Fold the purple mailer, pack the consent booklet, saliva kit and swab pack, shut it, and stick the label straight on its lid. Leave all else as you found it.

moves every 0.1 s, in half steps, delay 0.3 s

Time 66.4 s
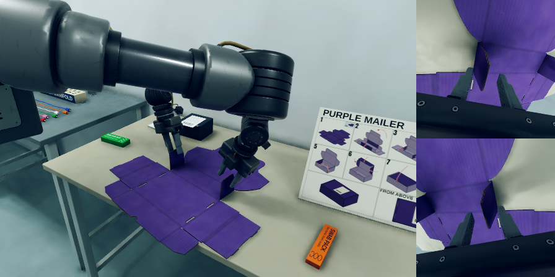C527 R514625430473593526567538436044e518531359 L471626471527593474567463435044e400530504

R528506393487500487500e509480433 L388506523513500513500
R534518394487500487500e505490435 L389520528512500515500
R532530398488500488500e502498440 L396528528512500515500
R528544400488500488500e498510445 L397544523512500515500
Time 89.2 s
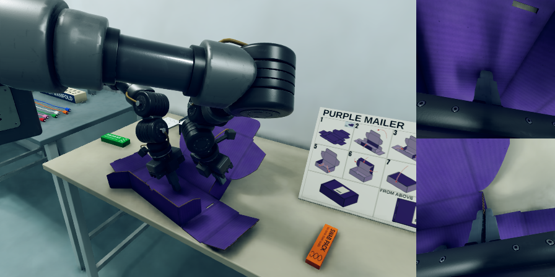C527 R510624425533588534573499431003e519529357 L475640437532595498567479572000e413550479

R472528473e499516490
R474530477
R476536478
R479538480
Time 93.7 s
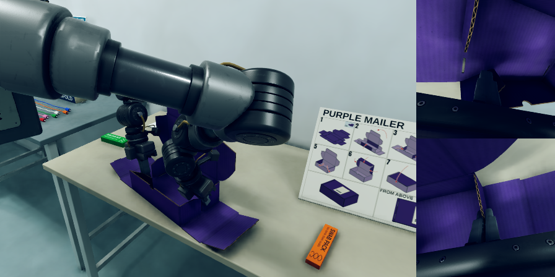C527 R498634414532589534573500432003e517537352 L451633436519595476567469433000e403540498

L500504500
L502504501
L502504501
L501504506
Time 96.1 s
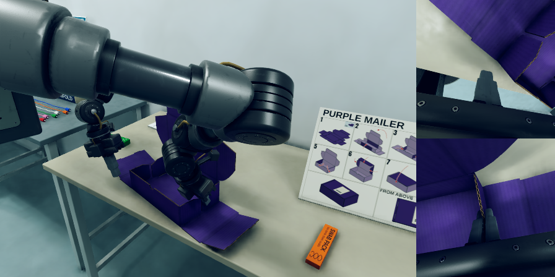C527 R498634414532589534573500432003e517537352 L427629437530594486592468477000e390545506

L525500520
L503500514
L470502514
L442502525
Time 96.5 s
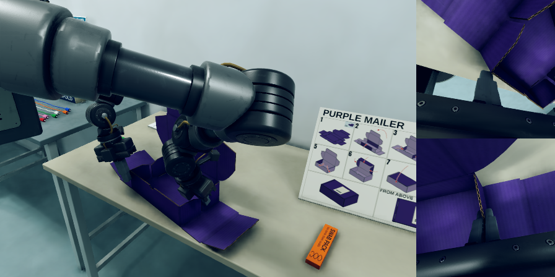C527 R498634414531589534573500432003e517537352 L438629432530595486592468479000e400544499

L426504544
L435502561502502501510
L467500569506514501500
L502494569512528503500e476460532
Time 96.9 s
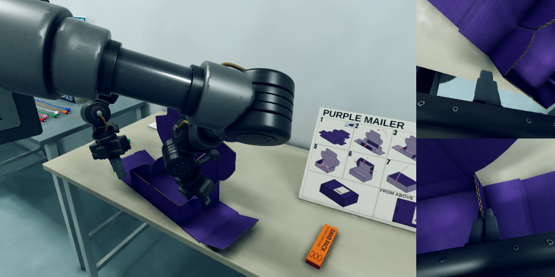C527 R498634414531589534573500432003e517537352 L430629436530594486592468479000e396544503

L523492570517534503500
L526490568517534503500
L524492568517534503500
L522490572518534502500
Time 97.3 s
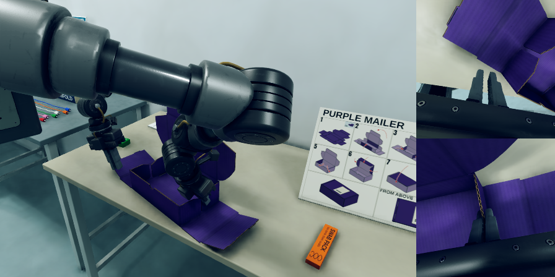C527 R498634414532589534573500432003e517537352 L425628450527595488589470465010e385541512

L516492569518534502500
L511494563518532502500
L505498541511520502500
L501500517504508500500
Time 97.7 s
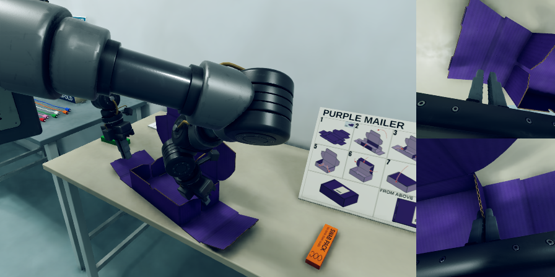C527 R498634414531589534573500432003e517537352 L430626464524597494578477442010e384533515

hold
hold
hold
hold
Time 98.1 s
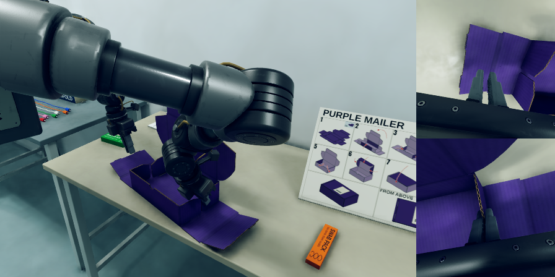C527 R498634414531589534573500432003e517537352 L430625471523597498570482431010e382529517

L503502499
hold
hold
L502502501
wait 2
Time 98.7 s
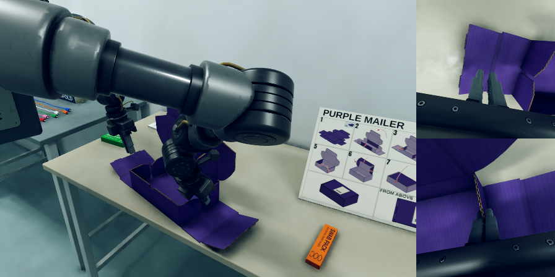C527 R498634414531589534573500432003e517537352 L431626471523597498570482431010e382529517

L475506536504500505500e482490510
L451516568507502507500e455488524
L446538573507502507500
L454556552506500506500
L473546528
hold
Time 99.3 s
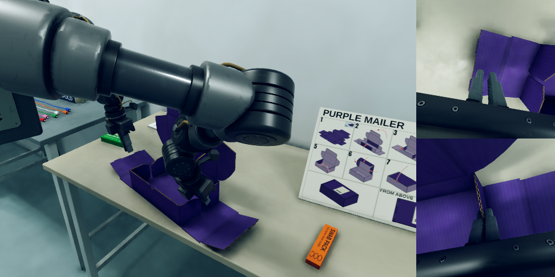C527 R498634414531589534573500432003e517537352 L426627477520598500570486430010e378528519

hold
hold
hold
L501518503
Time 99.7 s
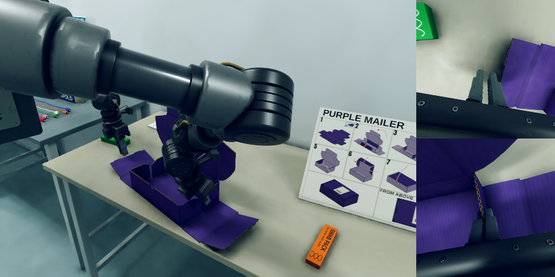C527 R498634414531589534573500432003e517537352 L420635484517598503571489430010e372532521

L502534504
L509532494
L518512485
L520482482500500496500
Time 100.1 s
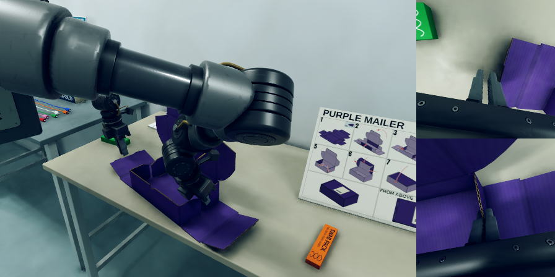C527 R498634414531589534573500432003e517537352 L420636484518598503571489430010e372533520

L518454485500500488500
L524430477495500481500
L533420466489498477532e480462518
L540428461488498478500
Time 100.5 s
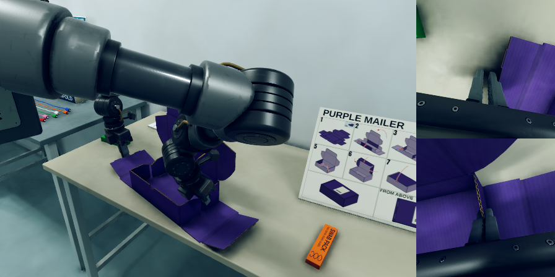C527 R498634414531589534573500432003e517537352 L422639482518598503571489430010e375536519

L540448461492498483500
L542460462492500486500
L544462459492500486526
L556468447493498484500
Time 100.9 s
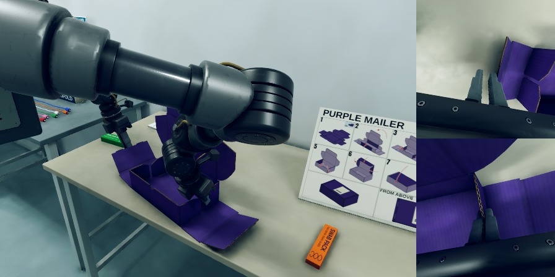C527 R498634414531589534573500432003e518537352 L428624476533595498569475432019e372529522

L570476432493496484515
L578496423493498484500e562526463
L577512425492498483500e552542461
L557526441491498485500
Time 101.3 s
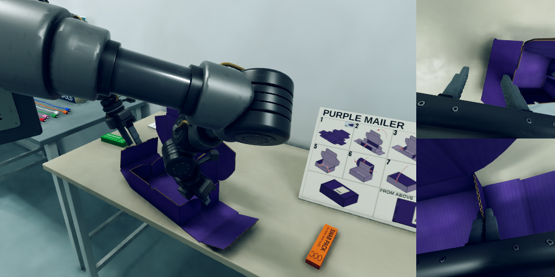C527 R498634414532589534573500432003e517537352 L437616467542590494566465434059e376528520

L538532460491498488495
L526530476500498493500
L521528485507498500492
L519528493514498504500
